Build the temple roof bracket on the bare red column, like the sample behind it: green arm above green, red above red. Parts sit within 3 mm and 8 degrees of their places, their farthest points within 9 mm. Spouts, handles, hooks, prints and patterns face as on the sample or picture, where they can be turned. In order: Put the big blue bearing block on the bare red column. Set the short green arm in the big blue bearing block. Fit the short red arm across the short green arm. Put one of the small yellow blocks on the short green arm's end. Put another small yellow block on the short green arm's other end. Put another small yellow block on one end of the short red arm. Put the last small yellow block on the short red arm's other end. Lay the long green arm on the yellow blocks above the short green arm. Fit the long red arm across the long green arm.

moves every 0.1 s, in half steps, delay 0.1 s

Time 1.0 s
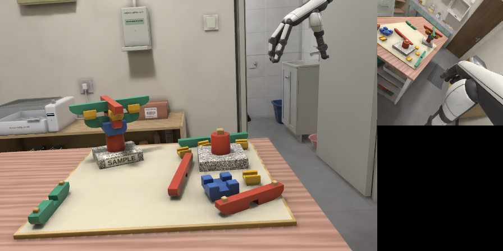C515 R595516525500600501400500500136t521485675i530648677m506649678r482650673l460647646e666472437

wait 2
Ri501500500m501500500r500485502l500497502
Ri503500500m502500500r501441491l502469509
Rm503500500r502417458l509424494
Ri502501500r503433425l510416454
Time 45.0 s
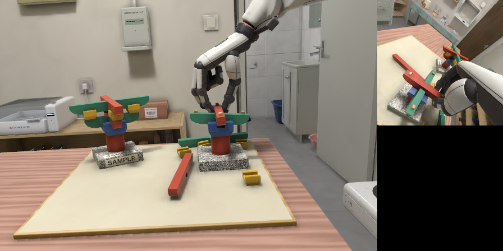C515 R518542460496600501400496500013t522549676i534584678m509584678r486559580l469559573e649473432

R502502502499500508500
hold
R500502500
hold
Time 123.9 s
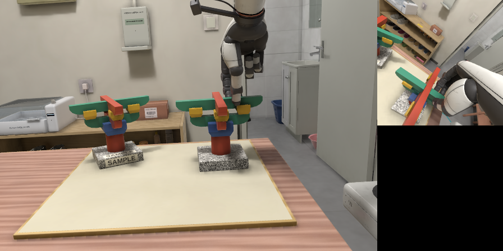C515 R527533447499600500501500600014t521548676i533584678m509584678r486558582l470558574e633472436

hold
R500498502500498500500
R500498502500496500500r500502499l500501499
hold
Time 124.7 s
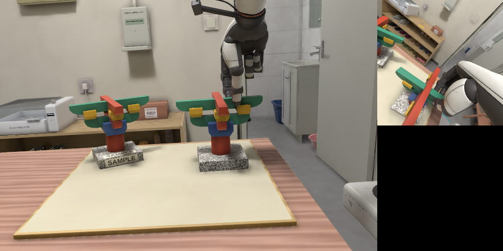C515 R527533448499600500499500600016t521547677i534584678m509584678r486560580l468559572e634472436

Rt500498500i500502500m500502500
R500498502t500498500i500502500m500502500l501500500
R500496502t500495500i500506500m500506500r500499502l501499501
Rt500496500l500499502
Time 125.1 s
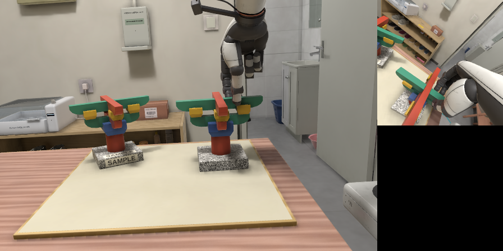C515 R527532447499600500499500600021t521544677i533587678m509587678r486560581l469559573e634472436

Rm500504500r500498509l501498508
Rl501498507
Rr500499504l501500505
R502496500t500498500i500502500m500502500r500500503l500500502
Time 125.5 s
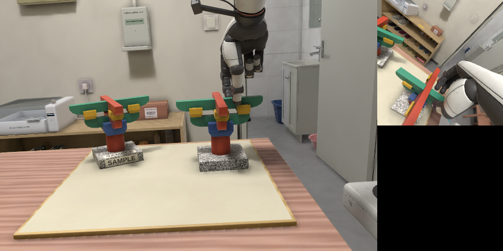C515 R527532447499600500499500600029t521541677i533592678m509592678r486557590l469556581e634472436

R502486498t500492500i500508500m500508500r500500503l500500502
R501470494t500487500i500513500m500513500l501499503
R500446476t500484500i500516500m500516500r500500502
R501428457t500488500i500512500m500512500
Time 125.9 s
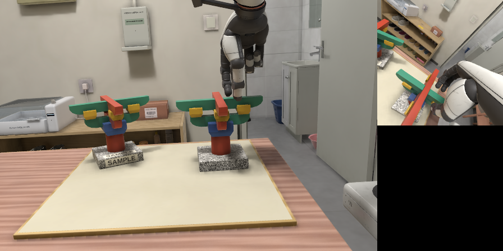C515 R527527446499600500499500600050t521531677i533603678m509603678r486557593l470556584e633472436

R502428439t500493500m500507500
R503438433
R503462445i500501500
R502484467
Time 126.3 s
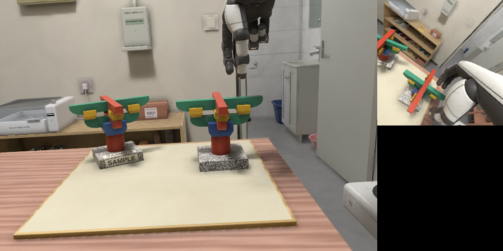C515 R528513433499600500499500600069t521521677i533611678m509612678r486557593l470556584e629472434

R502496486
hold
R500498502
hold
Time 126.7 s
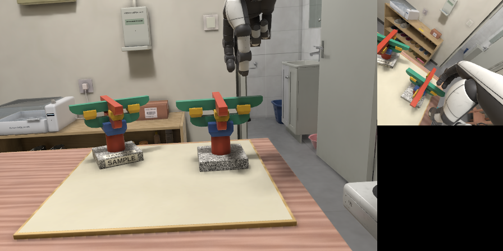C515 R528512430499600500499500600069t521521677i534612678m509612678r486557593l470556584e627472433

hold
hold
hold
hold
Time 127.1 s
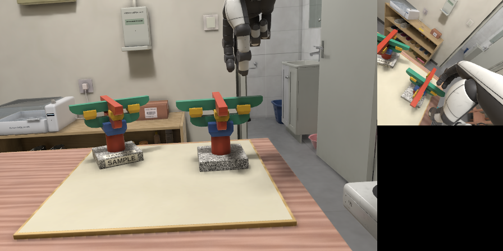C515 R528512430499600500499500600069t521521677i534612678m509612678r486557593l470556584e627472433

hold
hold
hold
hold
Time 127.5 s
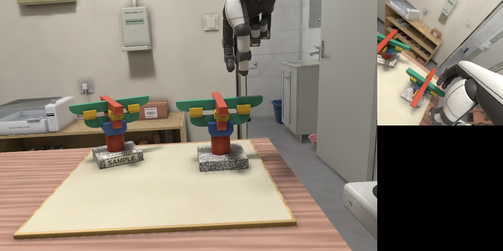C515 R528512430499600500499500600069t521521677i534612678m509612678r486557593l470556584e627472433

done
